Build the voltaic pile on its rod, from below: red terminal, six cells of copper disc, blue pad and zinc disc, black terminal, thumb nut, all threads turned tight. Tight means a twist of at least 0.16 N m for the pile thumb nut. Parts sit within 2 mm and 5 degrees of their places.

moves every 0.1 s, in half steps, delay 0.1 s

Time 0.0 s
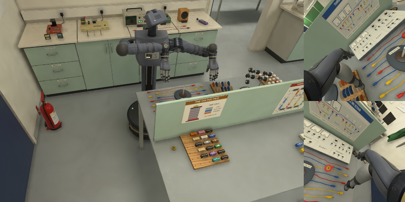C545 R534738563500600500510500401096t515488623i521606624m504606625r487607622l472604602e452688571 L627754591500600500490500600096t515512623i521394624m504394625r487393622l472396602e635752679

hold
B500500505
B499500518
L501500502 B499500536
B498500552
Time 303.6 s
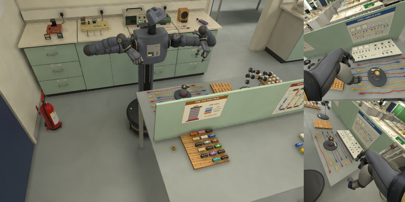C545 R478721578513598516578500437040t515509616i515585617m507543574r490540566l478539559e383709601 L600720599471594483450501587038t515490624i515417626m506456574r490459566l479461560e642725679

L498500501 B497500456
L499500498 B496500451
B496500446
R498500501 B496500441
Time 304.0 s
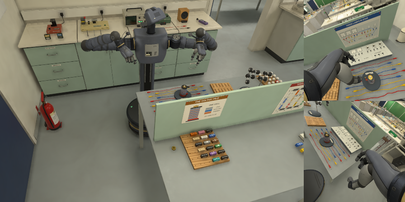C545 R464721584515598514569500427040t515509616i515585617m507543574r490540566l478539559e374710618 L588720587469594487462500593038t515490624i515417626m506456574r490459566l479461560e641725662

L498498501 B495500437
B495500433
L498500501 B495500429
B494500425
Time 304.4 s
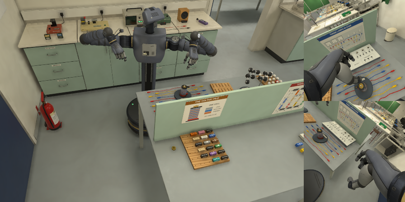C545 R446720594517598511554500416040t515509616i515585617m507543574r490540566l478539559e365710644 L569720574467594493481501598038t515490624i515417626m506456574r490459566l479461560e635725638

B494500422
R499498503 B494500419
B494500417
B493500415
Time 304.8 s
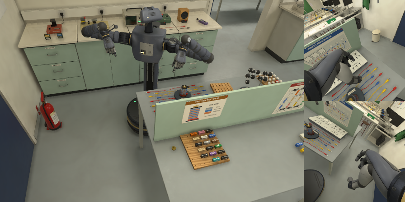C545 R428720612519598506533500406040t515509616i515585617m507543574r490540566l478539559e360710678 L542720563467594501504500600038t515490624i515417626m506456574r490459566l479461560e622725611

B493500413
L500498500500502500500 B493500412
B494500411
B493500411
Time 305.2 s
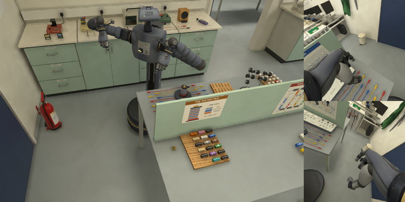C545 R413720635520598501508499400040t515509616i515585617m507543574r490540566l478539559e364710716 L512720559468594509529500596038t515490624i515417626m506456574r490459566l479461560e601725586

B493500411
L501500502 B493500412
B494500413
B493500415
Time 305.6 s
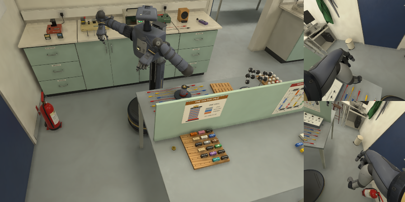C545 R404720661520598496482499402040t515509616i515585617m507543574r490540566l478539559e378710753 L480720563472594517553500585038t515490624i515417626m506456574r490459566l479461560e573725565

B493500417
B494500419
B494500421
B494500425
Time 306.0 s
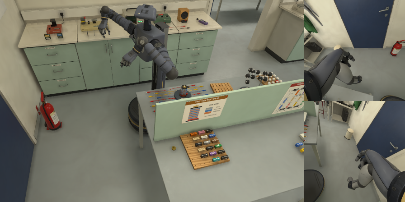C545 R403720687518598491459499409040t515509616i515585617m507543574r490540566l478539559e399710783 L453720574477594524572500570038t515490624i515417626m506456574r490459566l479461560e543725554

L502500499 B494500429
B495500433
B495500437
B495500442
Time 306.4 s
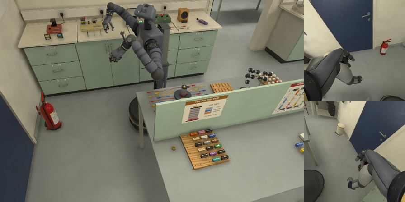C545 R406720709516598488441499419040t515509616i515585617m507543574r490540566l478539559e423710804 L432720588482594528585500553038t515490624i515417626m506456574r490459566l479461560e516725550

R499500498 B496500448
B496500453
L502500499 B497500458
L502500499500498500500 B497500464
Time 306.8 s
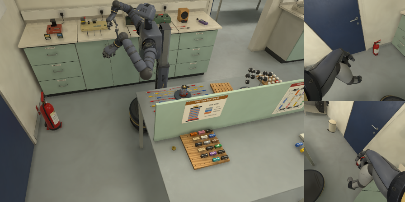C545 R411720725514598485430499429040t515509616i515585617m507543574r490540566l478539559e444710816 L419720601486594530592500540038t515490624i515417626m506456574r490459566l479461560e495725550

B497500470
B498500476
L502500499 B499500481
R499500498 L501500497 B499500488
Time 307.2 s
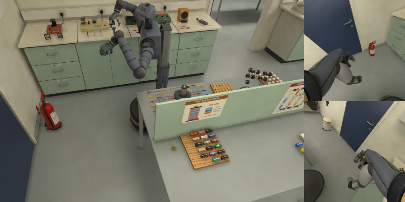C545 R416720733513598484424499435040t515509616i515585617m507543574r490540566l478539559e457710822 L413720609489594531594500533038t515490624i515417626m506456574r490459566l479461560e483725553

B499500494
R501500497 B501500500
B505500505
B510500511
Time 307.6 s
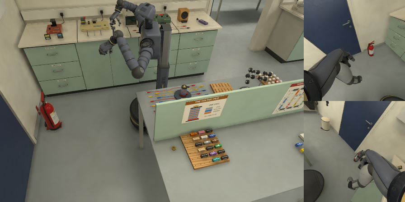C545 R416720734512598484423499436040t515509616i515585617m507543574r490540566l478539559e460710823 L412720610489594531595500531038t515490624i515417626m506456574r490459566l479461560e480725553

B515500517
B520500523
L498502497 B525501528
B530501532
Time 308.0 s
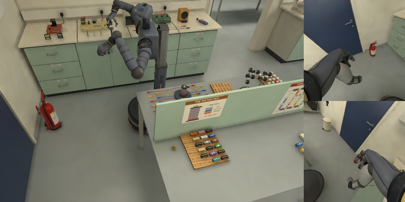C545 R407720730513598484426499433040t515509616i515585617m507543574r490540566l478539559e449709820 L408720605488594531594500535038t515490624i515417626m506456574r490459566l479461560e479725552

R498500497 B535501536
B539502540
B543502545
B548502548
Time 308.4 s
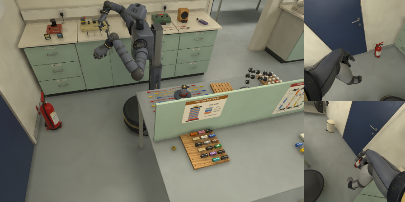C545 R389720716515598486433499426040t515509616i515585617m507543574r490540566l478539559e422709812 L403720593485594529589500545038t515490624i515417626m506456574r490459566l479461560e479725547

B552503551
L499500498 B556503556
B559504557
B562504559
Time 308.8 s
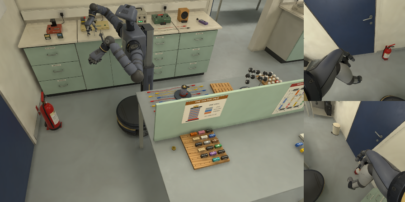C545 R364720694517598488445499416040t515509616i515585617m507543574r490540566l478539559e384709794 L397720574480594527581500558038t515490624i515417626m506456574r490459566l479461560e479725541

B564504562
B567505563
B570505566
B572505566
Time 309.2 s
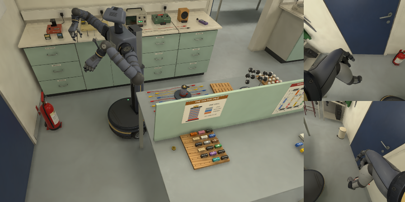C545 R338720662519598492462499407040t515509616i515585617m507543574r490540566l478539559e340709765 L393720550476594522569501573038t515490624i515417626m506456574r490459566l479461560e481725534

L501502497 B573505568
R501500497 B574506570
L503500498 B575506570
B576506569
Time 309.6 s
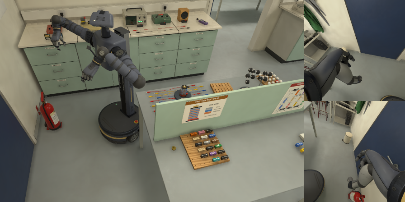C545 R317721620520598496483499402040t515509616i515585617m507543574r490540566l478539559e298709722 L395720523472594517552500585038t515490624i515417626m506456574r490459566l479461560e484725525

B576505569
B576506570
B576506571
B575506570
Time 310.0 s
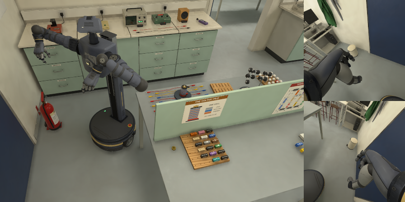C545 R305721574521598500504499400040t515509616i515585617m507543574r490540566l478539559e264709669 L402720496469594510532500595038t515490624i515417626m506456574r490459566l479461560e488725517

B574505567
B572505566
B570505565
B568505564
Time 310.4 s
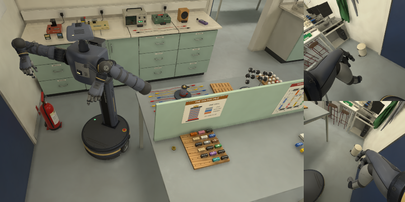C545 R303721528520598505525500403040t515509616i515585617m507543574r490540566l478539559e243709612 L414720471467594504512500599038t515490624i515417626m506456574r490459566l479461560e494725510

B566505561
B563504558
B560504553
B556503550
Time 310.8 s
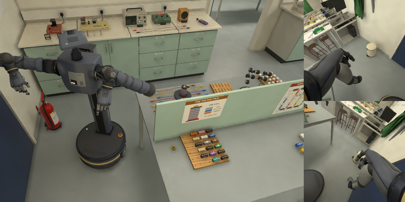C545 R310721487519598508542500409040t515509616i515585617m507543574r490540566l478539559e235709557 L429720452467594498493500600038t515490624i515417626m506456574r490459566l479461560e501725506

B553503547
B549503543
L501500502 B545502540
B541502534
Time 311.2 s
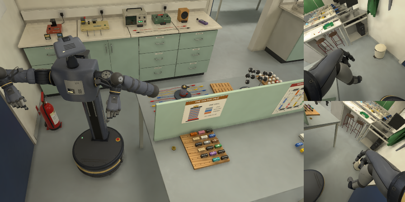C545 R321721456517598511556500417040t515509616i515585617m507543574r490540566l478539559e236709513 L444720440468594493478500598038t515490624i515417626m506456574r490459566l479461560e507725503

B537501530
R497498504 B532501526
B527501522
R499498503500500500500 L497498504 B523501518
